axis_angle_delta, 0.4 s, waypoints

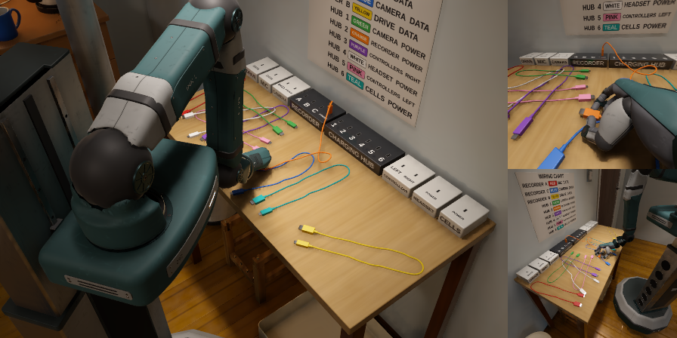R 75 495 -2, -45 50 -74, 74 68 0, 4, tips 17 34 104, 18 62 108, 6 45 63. Base. Camera 437 -427 897, -26 68 -68, 95 31 -5

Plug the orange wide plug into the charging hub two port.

position: 0.0 0.2 -0.3; rotation: 0.70 0.58 -0.42 10.6; gripper: 0.0; thumb: 0.1 0.3 0.0; index: 0.1 -0.8 -0.3; middle: 0.0 0.0 0.0
base: 0.0 0.0 0.0
